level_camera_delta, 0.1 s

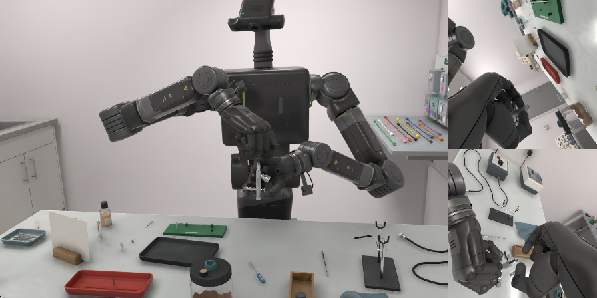R 68 264 932, 5 100 -3, 81 -6 -58, 7, tips 17 31 106, 18 63 108, 6 43 74, -10 40 66, -22 39 59. L 63 350 929, -37 24 -90, 92 0 -38, 0, tips 18 -35 106, 19 -54 108, 7 -45 63, -10 -43 56, -22 -42 51. Base. Camera 502, -1 24 97, 100 4 0

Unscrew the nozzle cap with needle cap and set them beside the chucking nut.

R499502501499530500500t500501500i499500500m500500500r500500500l500500499 L500500500t502480489i505520482m500500500r500501501l501500500
